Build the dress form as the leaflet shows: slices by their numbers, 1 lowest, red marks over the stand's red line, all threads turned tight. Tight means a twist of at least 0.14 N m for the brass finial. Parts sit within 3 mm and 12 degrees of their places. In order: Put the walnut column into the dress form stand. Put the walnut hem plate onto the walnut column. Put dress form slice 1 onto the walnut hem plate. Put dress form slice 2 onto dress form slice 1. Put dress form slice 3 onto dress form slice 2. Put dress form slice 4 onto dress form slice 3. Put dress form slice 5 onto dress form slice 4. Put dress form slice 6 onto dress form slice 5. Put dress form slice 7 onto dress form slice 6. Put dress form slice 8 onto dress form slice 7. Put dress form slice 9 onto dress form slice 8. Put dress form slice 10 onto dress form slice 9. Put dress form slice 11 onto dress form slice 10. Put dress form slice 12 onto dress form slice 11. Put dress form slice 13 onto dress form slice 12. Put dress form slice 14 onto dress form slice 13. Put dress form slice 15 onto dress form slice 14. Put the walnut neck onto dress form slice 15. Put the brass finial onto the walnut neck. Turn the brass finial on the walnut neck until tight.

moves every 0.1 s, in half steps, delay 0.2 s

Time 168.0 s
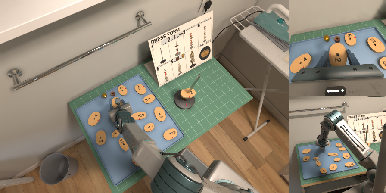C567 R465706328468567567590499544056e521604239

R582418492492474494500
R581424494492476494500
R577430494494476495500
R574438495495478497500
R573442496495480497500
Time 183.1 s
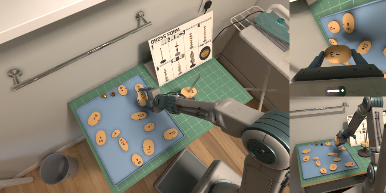C567 R499694330443571541520560423086e570585262

R484510505455542513500
R486512506456544512500
R487514504455544509500
R485514504455544505500e499528529
R487516504456546503500e487526522
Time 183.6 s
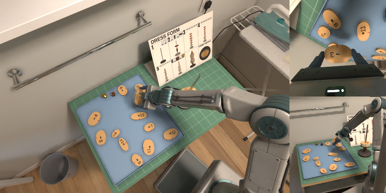C567 R495696331448579533478525406086e581593275

R485518504457546501500e482526522
R487518504456546498500
R489518504457548496500
R488518501459548493500
R488518501460548491500
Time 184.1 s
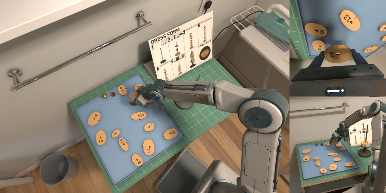C567 R492701332458589519439488422086e578600282

R490518502459548488500
R492520503462548486500
R490520502463550484500
R488520501466550483500
R493520501467550481500
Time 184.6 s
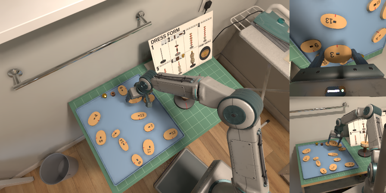C567 R489706333471596501410473465086e568608286

R493520501470550480500
R493518501474548480500
R494518499479544480500
R498516499484538483500e477534506
R498514499488532487500
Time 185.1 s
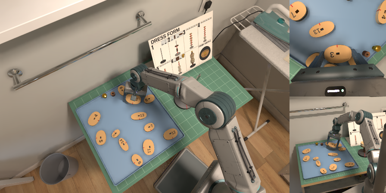C567 R487711333484597483402487517086e555619288

R499514502493522492500
R500518500497514496500
R500522500498508499500
R500524500
R500522500500500500500
